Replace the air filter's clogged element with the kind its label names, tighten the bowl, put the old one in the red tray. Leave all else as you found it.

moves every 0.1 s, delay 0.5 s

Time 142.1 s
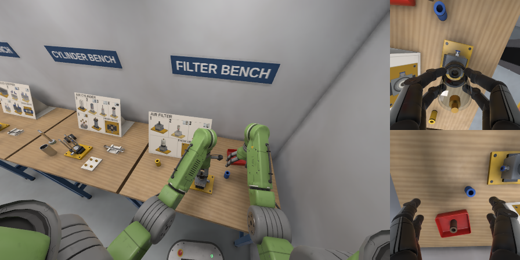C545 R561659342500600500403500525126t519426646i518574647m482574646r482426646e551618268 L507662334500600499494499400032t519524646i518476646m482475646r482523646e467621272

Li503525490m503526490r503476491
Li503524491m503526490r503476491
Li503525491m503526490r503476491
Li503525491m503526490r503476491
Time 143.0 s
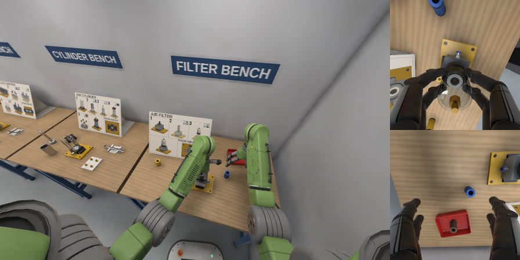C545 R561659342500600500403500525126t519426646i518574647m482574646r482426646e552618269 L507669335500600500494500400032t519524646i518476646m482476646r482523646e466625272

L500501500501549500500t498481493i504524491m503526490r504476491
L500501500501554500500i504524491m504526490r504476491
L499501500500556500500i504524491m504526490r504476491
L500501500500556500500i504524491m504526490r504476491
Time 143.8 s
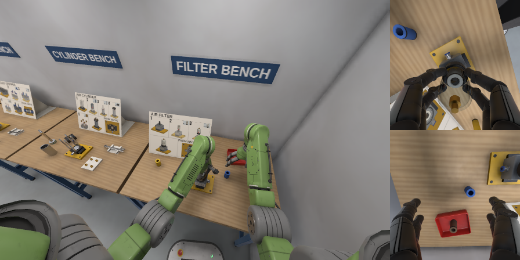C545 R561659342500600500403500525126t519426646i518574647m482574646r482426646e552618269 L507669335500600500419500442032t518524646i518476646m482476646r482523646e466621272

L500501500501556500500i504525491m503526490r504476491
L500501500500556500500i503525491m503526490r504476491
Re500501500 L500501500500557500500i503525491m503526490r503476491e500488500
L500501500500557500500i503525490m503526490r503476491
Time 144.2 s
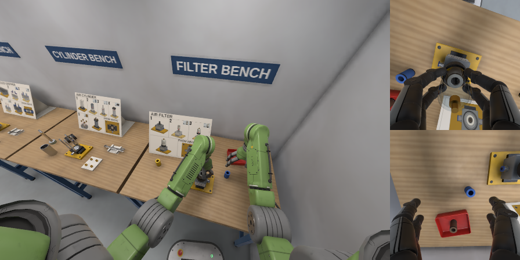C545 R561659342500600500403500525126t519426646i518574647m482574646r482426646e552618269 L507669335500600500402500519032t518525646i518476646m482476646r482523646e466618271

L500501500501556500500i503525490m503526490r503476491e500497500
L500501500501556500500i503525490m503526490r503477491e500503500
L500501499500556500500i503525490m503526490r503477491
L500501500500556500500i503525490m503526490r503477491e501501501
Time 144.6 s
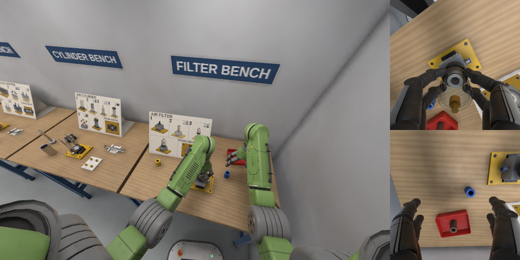C545 R561659342500600500403500525126t519426646i518574647m482574646r482426646e552619269 L507669335500600500446500584032t518524646i518476646m482476646r482523646e466614271

L500501500500556500500i503525490m503526490r503477491
L500501499500556500500i503525490m503526490r503477491e500502500
L500501499500556500500t499482494i503526491m503527490r503477492
L500501499500556500500i503526491m503527490r503477492
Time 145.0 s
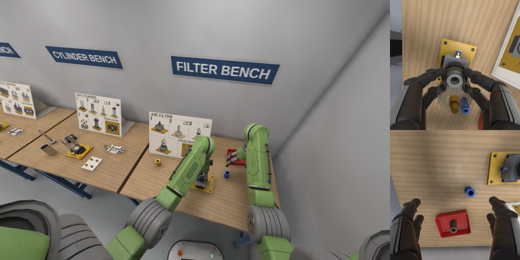C545 R561659342500600500403500525126t519426646i518574647m482574646r482426646e552619269 L507669335500600500525500597032t518524646i518476646m482475646r482523646e466613271

L500501499500556500500i503526491m503527490r503477492
Re499484495 L499501499500556500500i503526490m503527490r503477491e500507500
L499501500500556500500i503526490m503526490r503477491
L500501500500542500500i503525490m503526490r503477491
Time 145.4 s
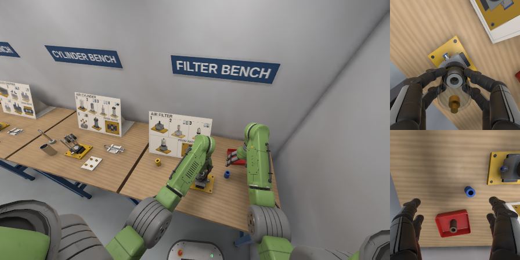C545 R561658342500600500403500525126t519426646i518574647m482574646r482426646e552618269 L507668335500600500587500549032t518524646i518476646m482475646r482523646e466612271

L500501500500520500500i503525490m503526490r503476491
Li503525490m503526490r503477491
Li503525490m503526490r503477491
Lt499483494i503524491m503525491r503478492
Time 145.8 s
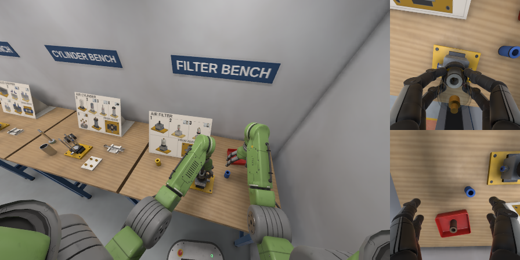C545 R561659342500600500403500525126t519426646i518574647m482574646r482426646e552615268 L507669335500600500596500470032t518524646i518476646m482475646r482523646e466613270

Lt500492498i502512497m502513497r502489497
L499500500t500501500i500500501m500500501r500500501
L499500500500499500500i500499500m500499500r500501500
L500500500t500501500i500498500m500498500r500501500
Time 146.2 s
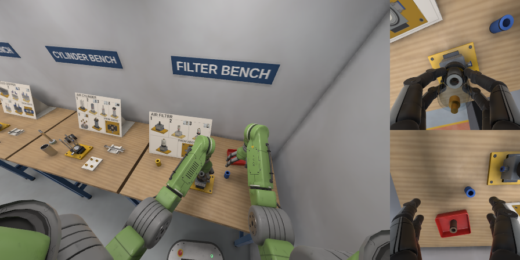C545 R561659342500600500403500525126t519426646i518574647m482574646r482426646e552616268 L507669335500600500584500445033t518525646i518476646m482475646r482523646e466613271

L500500500500490500500t500501499i500498499m500498499r500501499
L500499500501477500500t500503500i500497500m500497500r500503500
L499499499501464500500t500506500i500494500m500495500r500507500
L499499499500453500500t500505500m500495500r500507500
L499499499500447500500t500503500m500497500
L500499499500445500500m500499500r500502500
L500500499500445500500
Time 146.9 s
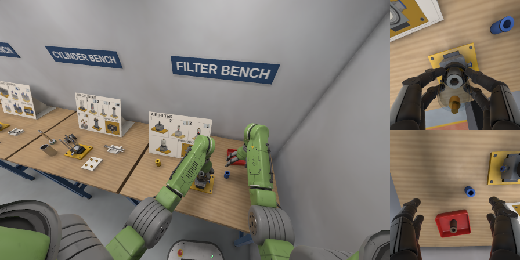C545 R561659342500600500403500525126t519426646i518574647m482574646r482426646e551616268 L507669335500600500589500454038t518527646i518473646m482472646r482526646e465614270

L499500499500445500500m500501500r500499500
L499499499500444500500
L499499499500445500500
L499500499500445500500
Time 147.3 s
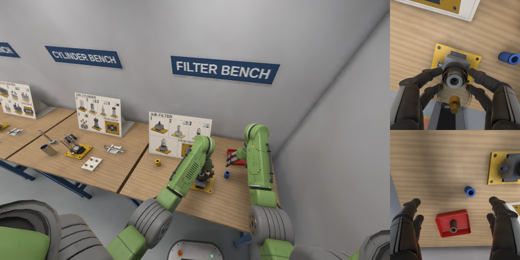C545 R561659342500600500403500525126t519426646i518574647m482574646r482426646e551616268 L507669335500600500598500521048t518532646i518468646m482467646r482533646e466617270

L500500499500445500500
L500500499500445500500
L499499499500445500500
L499499499500445500500
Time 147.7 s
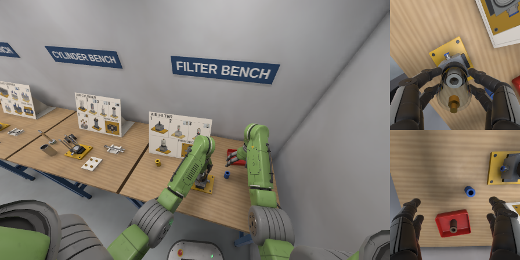C545 R561659342500600500403500525126t519426646i518574647m482574646r482426646e551616268 L507669335500600500552500585048t518532646i518468646m482468646r482532646e466621271

L499500499500446500500
L500500499500445500500
L500499499500445500500
L499499499500446500500
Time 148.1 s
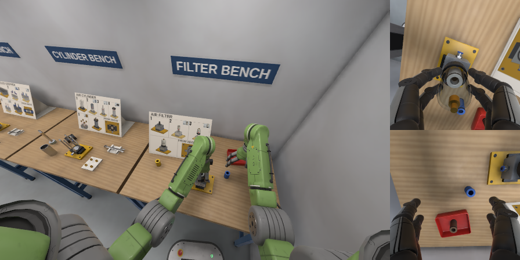C545 R561659342500600500403500525126t519426646i518574647m482574646r482426646e551616268 L507669335500600500474500597048t518532646i518468646m482468646r482532646e466625272

L499500499500446500500e501504502
L499500499500445500500e500501502
L500499498500445500500e500500501
L499499499500445500500e500500501
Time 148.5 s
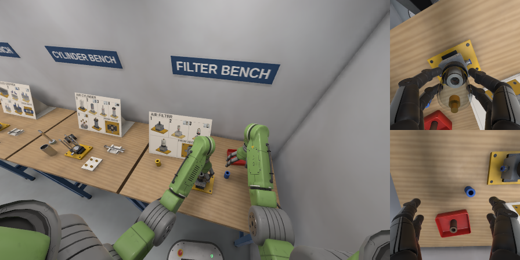C545 R561659342500600500403500525126t519426646i518574647m482574646r482426646e551616268 L507669335500600500412500548048t518532646i518468646m482468646r482532646e467629273

L499499499500445500500e500500501
L499499499500445500500e500500501
L500500499501446500500e500500501
L499500499501459500500
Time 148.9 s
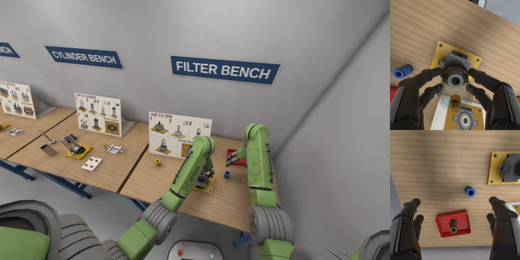C545 R561659342500600500403500525126t519426646i518574647m482574646r482426646e551616267 L507669335500600500405500470048t518532646i518468646m482468646r482532646e467630273

hold
L499499499500495499500
hold
hold
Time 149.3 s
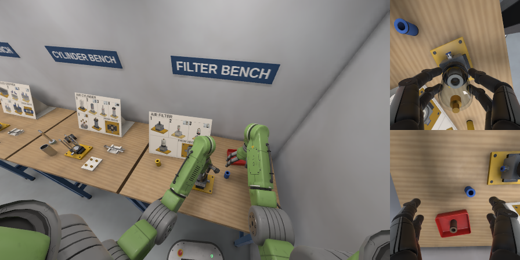C545 R561659342500600500403500525126t519426646i518574647m482574646r482426646e551615268 L507669335500600500455499411048t518532646i518468646m482468646r482532646e467630273

hold
L500499499500501500500t500496500i500504500m500505500r500496500
hold
L499499499500501500500t500496500r500496500
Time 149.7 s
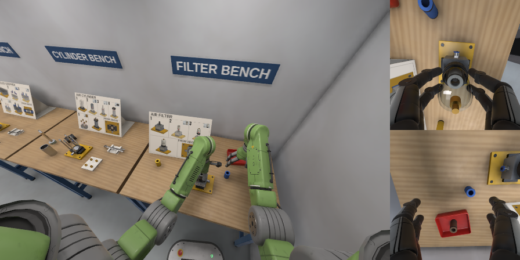C545 R561659342500600500403500525126t519426646i518574647m482574646r482426646e551615268 L507669335500600500481500402048t518532646i518468646m482468646r482532646e467631273

L499499499500502500500t500496500i500504500m500504500r500496500
L499500499500504500500t500496500i500504500m500504500r500496500
L499500499501508500500t500496500m500504500r500496500
L499499499501516500500t500501500i500504500m500499500r500501500
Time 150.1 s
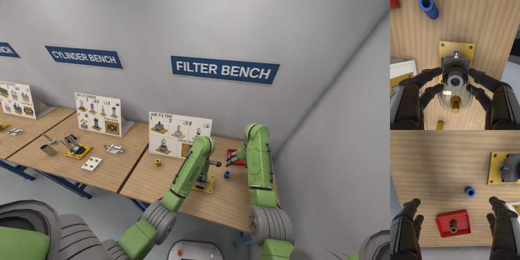C545 R561659342500600500403500525126t519426646i518574647m482574646r482426646e551615268 L507669335500600500481500402043t518529646i518470646m482471646r482530646e467630273

L500499499500525500500t500497499i500504499m500505499r500495499
L499500499500538500500t500490497i500514496m500515496r500484496
L499500499500549500500t500483494i500523492m500525491r500474491
L499500499500554500500t500482494i500525491m500526490r500472490
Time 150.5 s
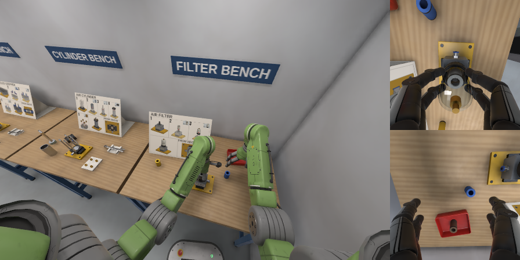C545 R561659342500600500403500525126t519426646i518574647m482574646r482426646e551615268 L507669335500600500474500403036t519526646i518474646m482475646r482528646e467630273

L499499500500555500500m500525490
L499499500500555500500r500474490
L499499500500555500500
L499499500500554500500
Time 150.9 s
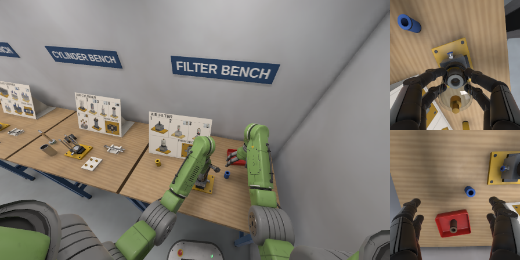C545 R561659342500600500403500525126t519426646i518574647m482574646r482426646e551615268 L507669335500600500429500429033t519524646i518476646m482477646r482526646e467628272

L499499500501555500500
L499499500501555500500
L499499500500555500500
L500499500500555500500
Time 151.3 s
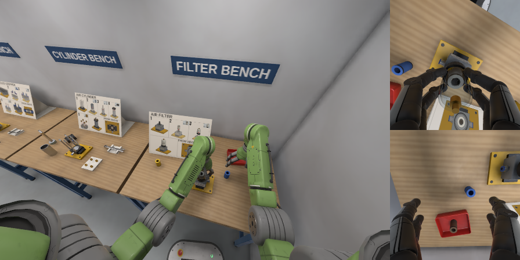C545 R561659342500600500403500525126t519426646i518574647m482574646r482426646e551615268 L507669335500600500400500502031t519523646i518476646m482477646r482525646e466625272

L500499500501555500500
L500499500501555500500
L500499500500555500500
L500499500500555500500
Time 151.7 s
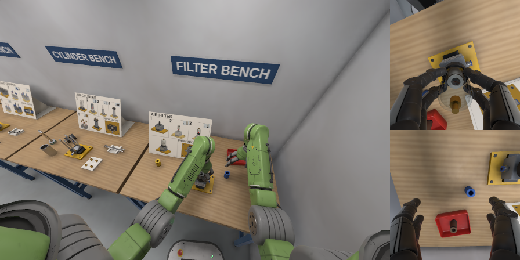C545 R561659342500600500403500525126t519426646i518574647m482574646r482426646e551615268 L507669335500600500432500573031t519523646i518476646m482477646r482525646e466622272

L500499500500554500500
L500499500501554500500
L500499500501555500500
L500499500500555500500
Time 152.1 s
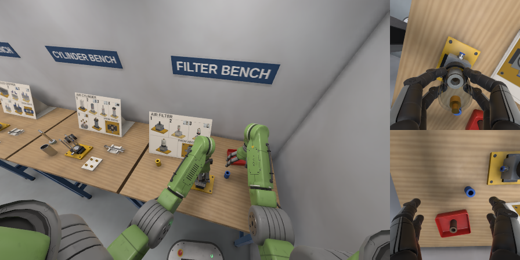C545 R561659342500600500403500525126t519426646i518574647m482574646r482426646e552615268 L507670335500600500506500600031t519523646i518476646m482477646r482525646e466619271

L500499500500555500500
L500499500500555499500e500497500
L500499500500555499500e500501500
L500499500500554500500
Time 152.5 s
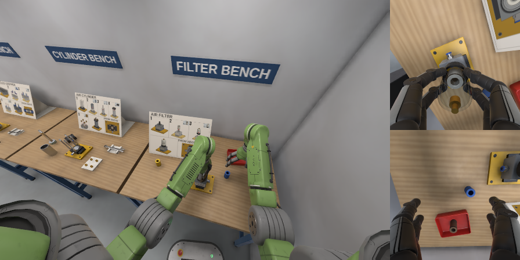C545 R561659342500600500403500525126t519426646i518574647m482574646r482426646e551615268 L507670335500600500576500565031t519523646i518476646m482477646r482525646e466615270

Re500499501 L500499500500551500500e501501501
L500499500500533500500
Li501524491m501525491r501475491
L500499499500502500500i501524491m501524491r501475491
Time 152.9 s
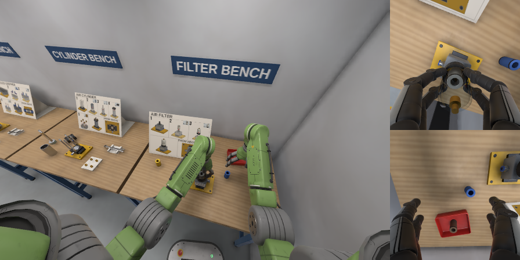C545 R561659342500600500403500525126t519426646i518574647m482574646r482426646e552615268 L507669335500600500600500491031t519523646i518476646m482477646r482525646e465613270

Li501524491m501525491r501475491
Lt498485495i501524491m501525491r501475491
Lt499488497i501519494m501519494r501480494
Lt500496499i500507498m500507498r500493498
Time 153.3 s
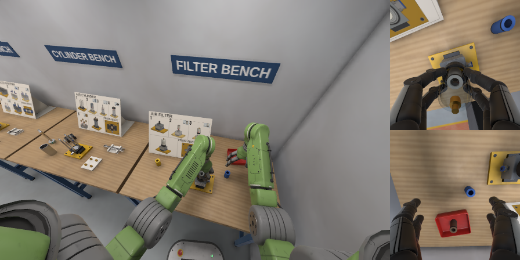C545 R561658342500600500403500525126t519426646i518574647m482574646r482426646e551614268 L507669335500600500584500445031t519523646i518476646m482477646r482525646e465613270

L500499499500499500500t501500500i500499500m500499500r500501500
Lt500501500i500499500
L500499499500496500500t500502500i500499500m500499500r500501500
L500500500500485500500t500502500i500498500m500499500r500502500
L500500499500472500500t500505500i500495500m500494500r500505500
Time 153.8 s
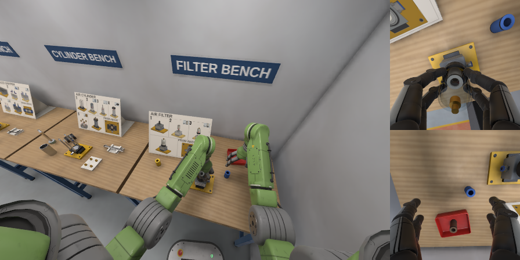C545 R561658342500600500403500525126t519426646i518574647m482574646r482426646e551615268 L507669335500600500584500445032t519523646i518476646m482476646r482526646e465613270

L499500499500459500500t499505500i500495500m500494500r500506500
L499499499501450499500r500503500
L499499499501446500500t499502500m500498500
L499500498500445500500t500501500
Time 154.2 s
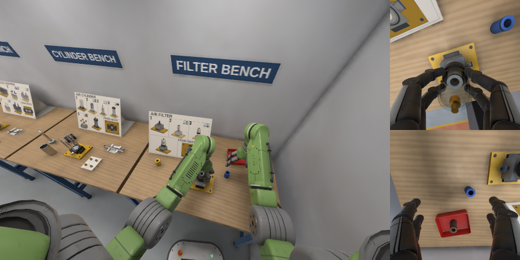C545 R561658342500600500403500525126t519426646i518574647m482574646r482426646e551615268 L507669335500600500586500450036t519526646i518474646m482474647r482528646e466613270

L500500499500446500500
L500500499500446500500
L500499499500445500500
L499500499500445500500
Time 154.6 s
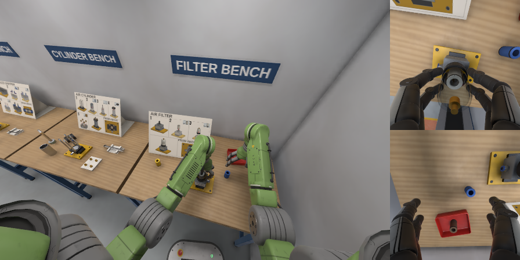C545 R561658342500600500403500525126t519426646i518574647m482574646r482426646e551614267 L507669335500600500599500510046t519531646i518469646m482468647r482532646e465617270

L499499499500445500500
L499499499500445500500
L499500499500445500500t500501500
L499500499500445500500
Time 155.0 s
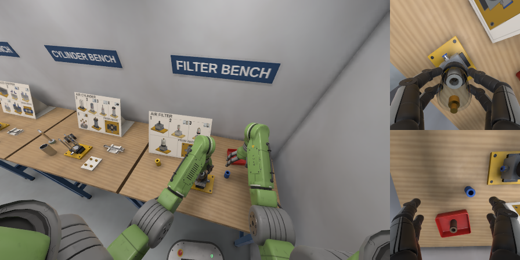C545 R561658342500600500403500525126t519426646i518574647m482574646r482426646e551615268 L507669335500600500562500578047t519531646i518469646m482468647r482532646e466621271

L500499499500445500500
L500499499500446500500
L499500499500446500500
L499500499500445500500
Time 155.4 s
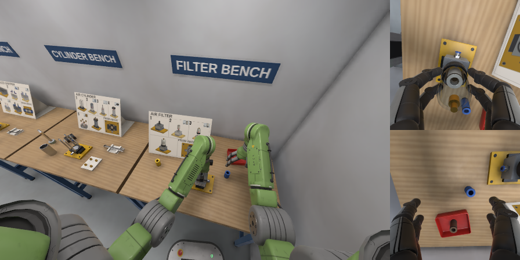C545 R561658342500600500403500525126t519426646i518574647m482574646r482426646e551615268 L507669335500600500486500599047t519531646i518469646m482468647r482532646e466625272

L500499499500445500500e501502501
L500499499500445500500
L499499499500445500500e500500501
L499500499500445499500e499500501
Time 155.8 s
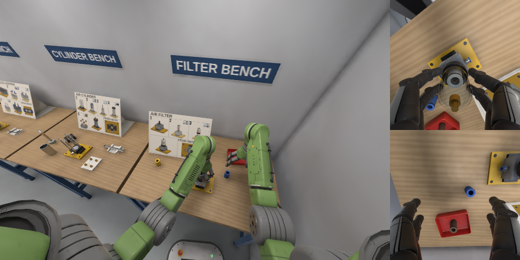C545 R561658342500600500403500525126t519426646i518574647m482574646r482426646e551614268 L507669335500600500419500559048t519532646i518469646m482468647r482532646e467629273

L499500499501445500500e499500500
L499500498500445500500e500501501
L499499498500445500500e500499501
L499499499501449500500
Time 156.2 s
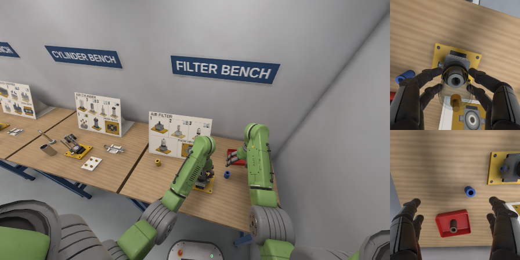C545 R561659342500600500403500525126t519426646i518574647m482574646r482426646e551615267 L507669335500600500402500482048t519532646i518469646m482468647r482532646e467630273

L500499499501468500500
L500499499500487499500
hold
hold
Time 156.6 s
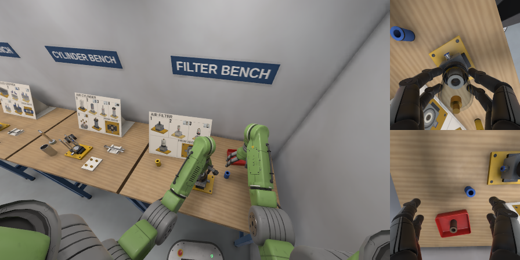C545 R561659342500600500403500525126t519426646i518574647m482574646r482426646e551615267 L507670335500600500445500417048t519532646i518469646m482468647r482532646e467631273

L499499499500501500500t500498500i500502500m500503500r500498500
Lt500496500i500504500m500505500r500495500
L499500499500502500500
Lt500496500i500504500m500505500r500495500
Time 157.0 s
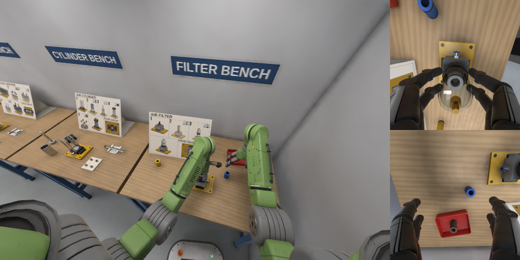C545 R561659342500600500403500525126t519426646i518574647m482574646r482426646e551615267 L507670335500600500481500402048t519532646i518469646m482468647r482532646e467632273

L499499499500504500500t500496500i500504500m500505500r500495500
L499499499501508500500t500496500i500504500m500505500
L499499499501516500500t500501500i500504500m500500499r500501500
L500499499500525500500i500504500m500499500
